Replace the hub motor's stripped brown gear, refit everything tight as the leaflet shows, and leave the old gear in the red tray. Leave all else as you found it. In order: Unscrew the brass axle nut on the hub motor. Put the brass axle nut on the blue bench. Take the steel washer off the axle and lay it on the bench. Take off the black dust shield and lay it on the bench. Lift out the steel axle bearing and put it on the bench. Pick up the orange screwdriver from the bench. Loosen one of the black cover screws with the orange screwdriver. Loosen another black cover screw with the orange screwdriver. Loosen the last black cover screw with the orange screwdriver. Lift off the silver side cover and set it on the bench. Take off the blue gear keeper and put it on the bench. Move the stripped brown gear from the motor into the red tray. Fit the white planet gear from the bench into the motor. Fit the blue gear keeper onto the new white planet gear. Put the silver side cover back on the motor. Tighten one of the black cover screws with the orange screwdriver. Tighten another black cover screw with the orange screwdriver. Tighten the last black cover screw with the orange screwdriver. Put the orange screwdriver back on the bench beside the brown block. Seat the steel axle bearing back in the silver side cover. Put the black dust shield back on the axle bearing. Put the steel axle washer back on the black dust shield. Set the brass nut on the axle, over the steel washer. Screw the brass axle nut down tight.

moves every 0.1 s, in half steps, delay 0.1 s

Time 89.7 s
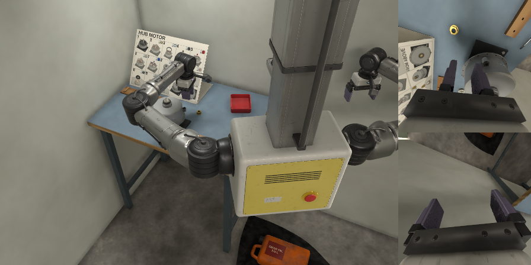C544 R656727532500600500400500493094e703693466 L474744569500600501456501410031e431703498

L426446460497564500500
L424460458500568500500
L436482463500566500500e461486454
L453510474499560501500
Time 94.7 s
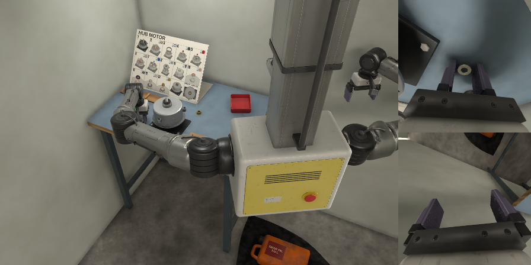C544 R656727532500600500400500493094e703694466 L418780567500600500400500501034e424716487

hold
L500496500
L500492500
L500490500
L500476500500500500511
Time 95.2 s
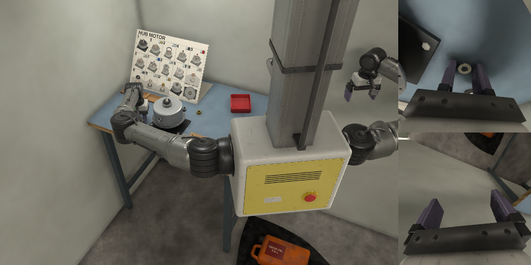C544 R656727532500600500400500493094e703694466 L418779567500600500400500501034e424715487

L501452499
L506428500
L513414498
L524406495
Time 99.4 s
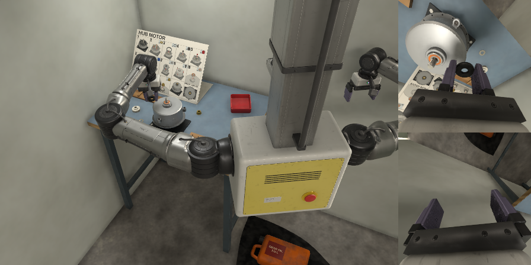C544 R656727532500600500400500493094e703694466 L433741556501600500400501501032e415701477

L409562490
L412568490
L416570491
L422576494e500518494
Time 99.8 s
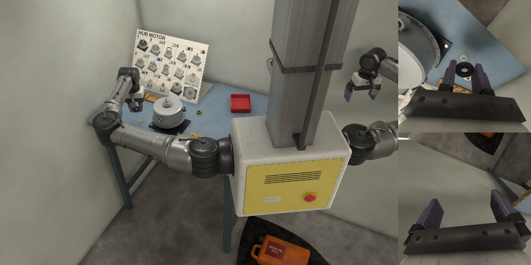C544 R656727532500600500400500493094e703694466 L414755555501600500400501501032e413706473

L429582495
L442584496
L460580496
L480564498
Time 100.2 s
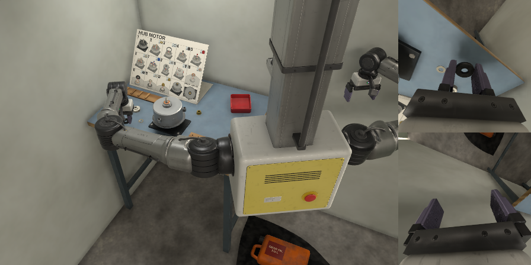C544 R656727532500600500400500493094e703693466 L402772553500600500400500501032e414711474

L494544500
L499528501
L500516500
L500508500
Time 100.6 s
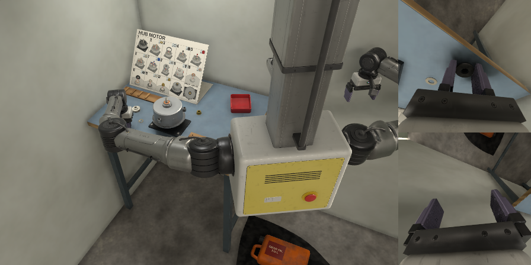C544 R656727532500600500400500493094e703693466 L401779553500600500400500501032e416714475

hold
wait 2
L501500501500500500511
hold
hold
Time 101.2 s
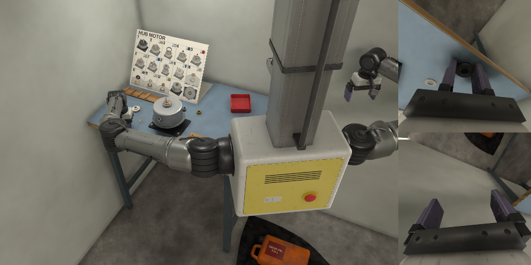C544 R656727532500600500400500493094e703693466 L401780554500600500400500501035e416714475

hold
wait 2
L500498500
L500496500
L500492500
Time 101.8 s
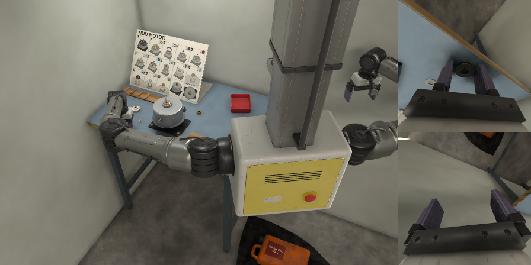C544 R656727532500600500400500493094e703693466 L401779554500600500400500501043e416714475

L500488500
L506470500500500500497
L514446499
L530426503
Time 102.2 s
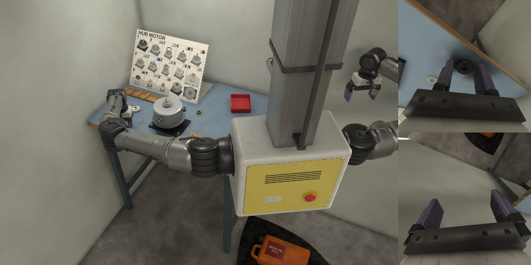C544 R656727532500600500400500493094e703693466 L402773554500600500400500501043e414712474

L548416506e491464492
L567414507e494466497
L577418508e497468503
L582424507
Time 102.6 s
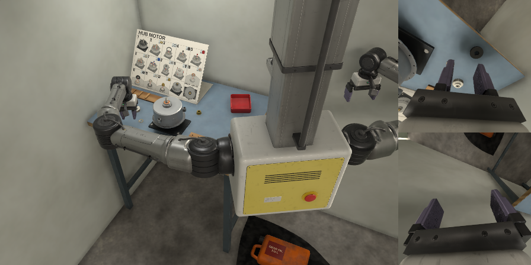C544 R656727532500600500400500493094e703693466 L413757555500600500400500501040e413705473

L587430509
L591432510
L595438511
L597444510
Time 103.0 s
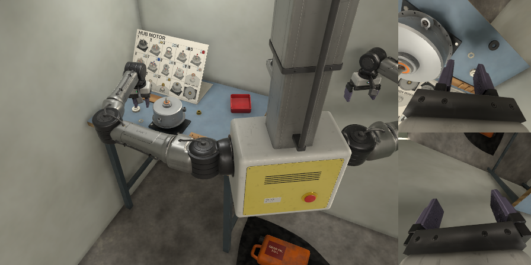C544 R656727532500600500400500493094e703694466 L431742556500600500400500501040e415701477

L597454510
L590470508
L570498507e517492526
L543524504e511504515
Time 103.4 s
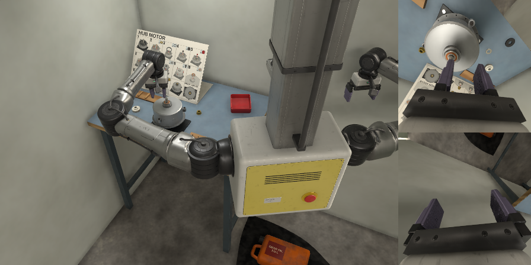C544 R656727532500600500400500493094e703694466 L450734558500600500400500501040e419699484

L517540502e503514503
L503546500
L500538500
L500528500
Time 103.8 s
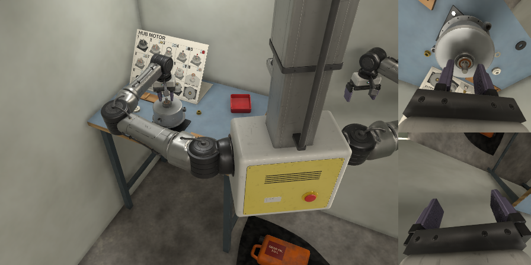C544 R656727532500600500400500493094e703693466 L454742558500600500400500501040e420702484

L500518500
hold
hold
hold
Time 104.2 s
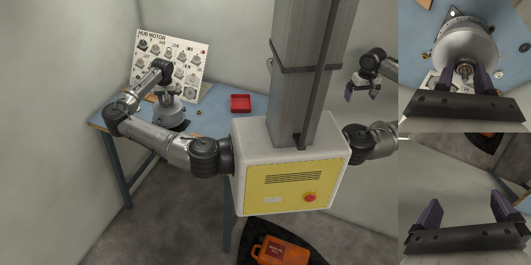C544 R656727532500600500400500493094e703693466 L454745558500600500400500501040e420703484

L500502500500500500460
hold
hold
hold
hold
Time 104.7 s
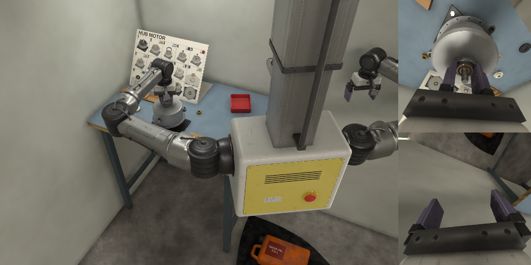C544 R656727532500600500400500493094e703693466 L454746558500600500400500501029e420703484

hold
L500496500
L500492500
L500482500
L500474500
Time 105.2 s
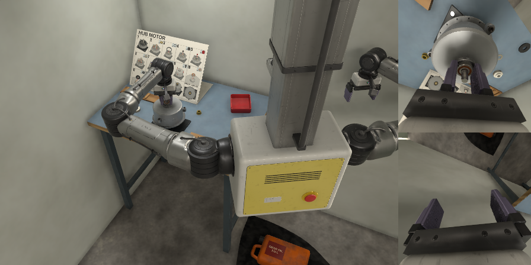C544 R656727532500600500400500493094e703693466 L454745558500600500400500501029e420703484

L500464500
L500454500
L490454499
L471462496
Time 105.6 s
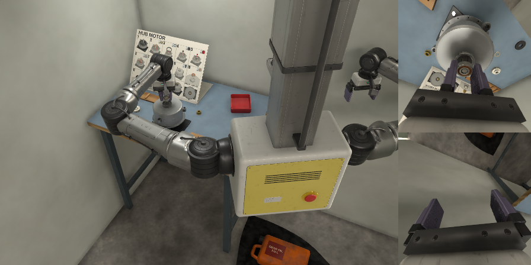C544 R656727532500600500400500493094e703693466 L454737558500600500400500501029e420700484

L444488490
L418520483
L408548479e472512453
L410566480e475514453
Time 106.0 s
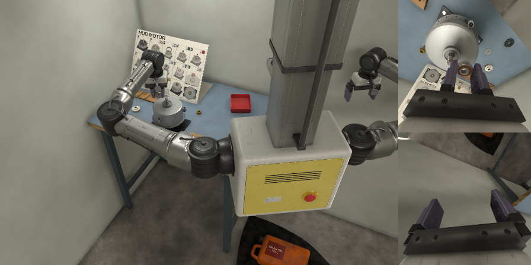C544 R656727532500600500400500493094e703693466 L441736556500600500400500501029e415700477

L418576483
L424584485
L434592486
L444600487
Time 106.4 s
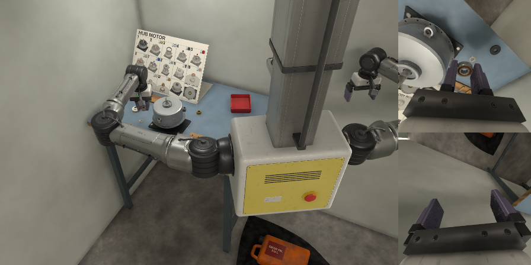C544 R656727532500600500400500493094e703693466 L424753552500600500400500501029e412705471

L460598491
L476590494
L490570499
L497546500
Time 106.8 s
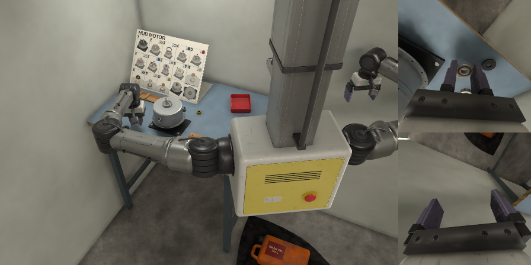C544 R656727532500600500400500493094e703693466 L417773551500600500400500501029e413712471

L500526500e502502504
L500516500
hold
hold
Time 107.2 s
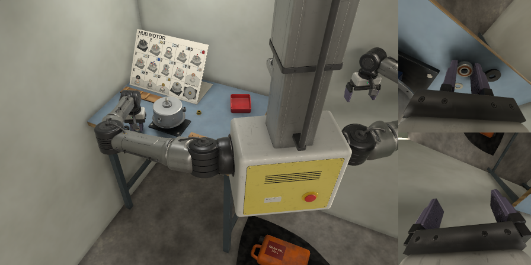C544 R656727532500600500400500493094e703694466 L416778551500600500400500501029e413712471

L500500500
hold
hold
R489502498500474500462 L500500500500500500511
R471504496500446500500
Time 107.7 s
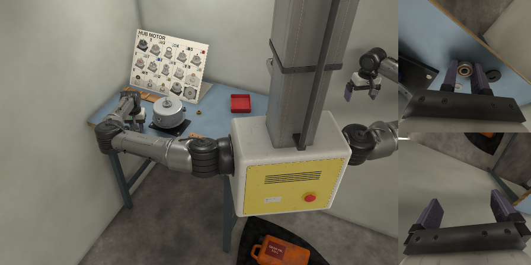C544 R655728532500600500402500481094e703694466 L416778551500600500400500501029e413712471

R440506492501426501500 L500496500
R413510489501416501500 L500494500
R397512485501414501500 L499490501
R392514485500418500500e468486568 L500482500
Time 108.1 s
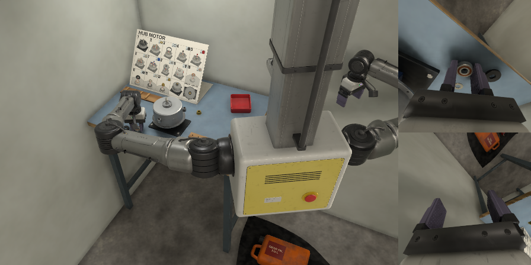C544 R639729530499600501425500434074e700693475 L416777551500600500400500501029e413712471

R390514484501424501500e464490573 L508458500
R389514483501430501500e456492579 L515432498
R389516483500432503500e447492582 L528408496500498500500
R390518484499434501500 L536402493
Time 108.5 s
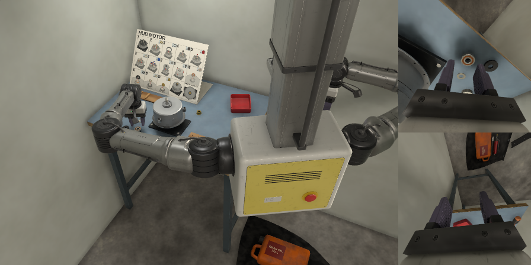C544 R616733527499600501469500405056e691691491 L420765550500600500400500501040e411708469

R390516484499434501500 L546396494500498500500
R390516484499436501500 L551398492500498500500
R389516483500436503500 L552398490500496500500
R389516483500438503500 L555400490
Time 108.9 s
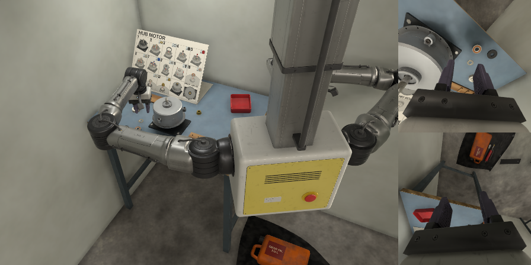C544 R590737523498600499522500402056e674692510 L431740548500600501400500498040e411701469

R392518482501438501500e397502571 L558402490499498499500
R390518484500438500500e394500566 L558406490499498499500
R390518484499438501500 L551424492500496500500e509474519
R390518481499438501500 L542450492e508480515
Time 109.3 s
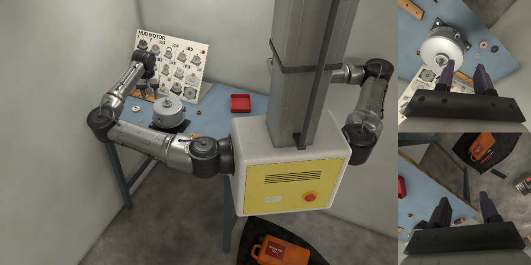C544 R567740519498600498563499422056e652693524 L442722546499600501400500496040e412696472

R390518481500436503500 L525474496
R392522482499438501500
R392522485499438501500 L500500500
R392522485499436501500
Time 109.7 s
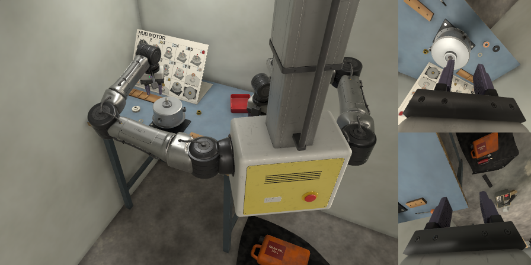C544 R544745516499600496591499458056e628696531 L444721546500600500400500496040e413694473

R392524482500434503500
R392524482501434501500
R393526484500434500500
R395528485500432500500e386512486
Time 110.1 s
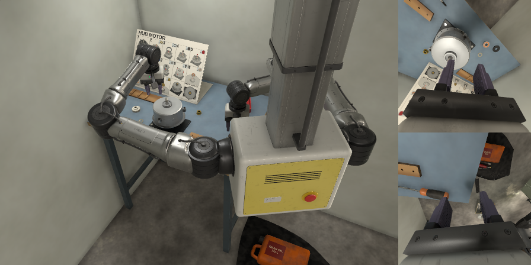C544 R524749513501600496600499500056e603700532 L444721546500600500400500496040e413694473

R396532487499428501500e394514480
R396534487499424501500
R402540486499420501500
R412544487500418500500
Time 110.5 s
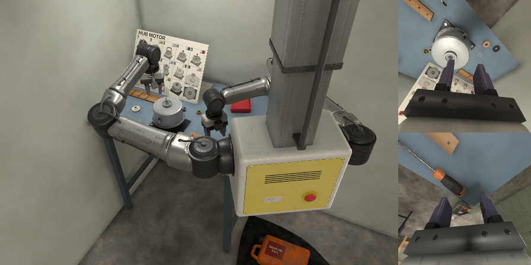C544 R502757510503600495585500552056e581704527 L444721546500600500400500496040e413694473

R437544492500426500500
R464540497501440501500
R487530502501466501500
R499522504
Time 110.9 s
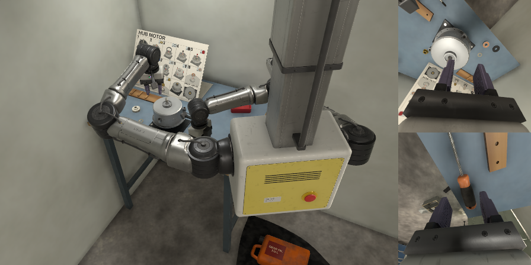C544 R493765508505600497555500583056e570708522 L444721546500600500400500496040e413694473

R500514503
R500508500
R500502500
hold
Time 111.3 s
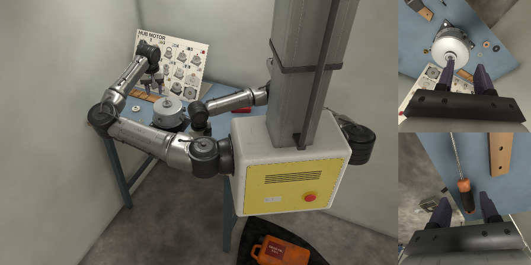C544 R493767509505600497556500583056e570709521 L444721546500600500400500496040e413694473

hold
R500512503500496500494
R500526506499494499500
R500540503e498514496
R500544500
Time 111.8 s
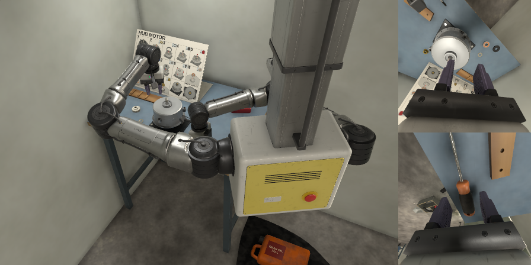C544 R493772509505600497553500585050e570712521 L444721546500600500400500496040e413694473

R500540500
R500532500
R501520501
R500512500
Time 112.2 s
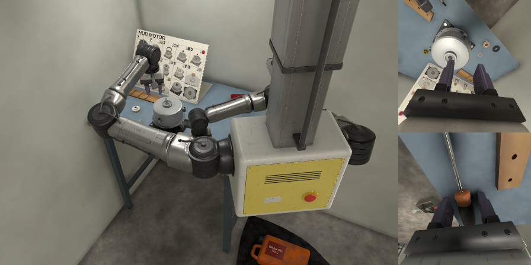C544 R493778509506600497553500585050e569715520 L444721546500600500400500496040e413694473

hold
R500502500
hold
hold
R500500500500500500494
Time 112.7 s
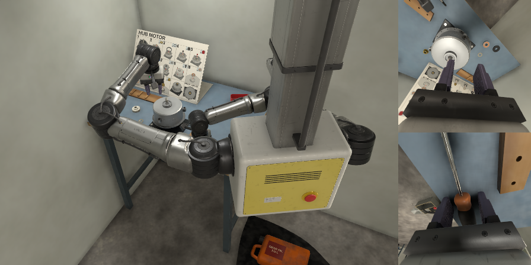C544 R493779509506600497554500584050e569716520 L444721546500600500400500496040e413694473

hold
hold
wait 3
R500500500500500500494
hold
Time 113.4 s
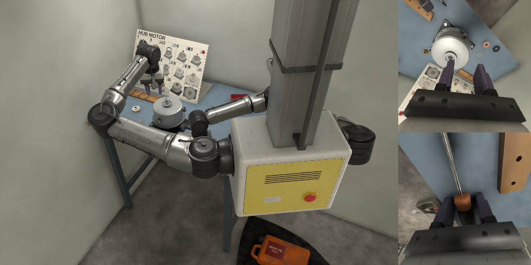C544 R493779509506600497554500584038e569716520 L444721546500600500400500496040e413694473

R500500500500500500494
hold
R500500500500500500494
hold
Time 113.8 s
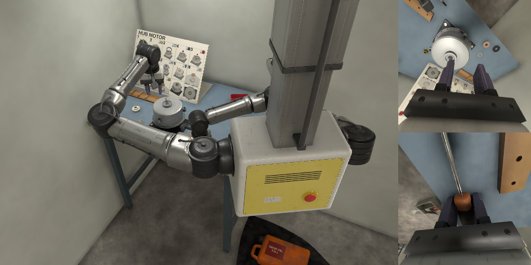C544 R493779509506600497554500584031e569716520 L444721546500600500400500496040e413694473

R500500500500500500494
hold
R500498500
R500494500
R499488501
R499480501
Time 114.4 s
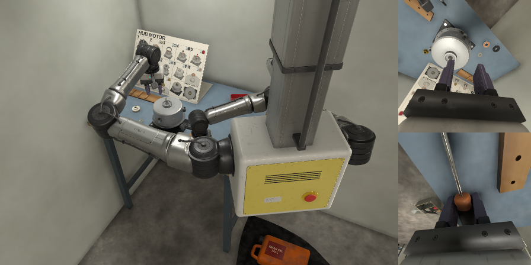C544 R493778509506600497554500584031e569715520 L444721546500600500400500496040e413694473

R500474500
R500466500
R503458503501516501500
R505450507501546501500
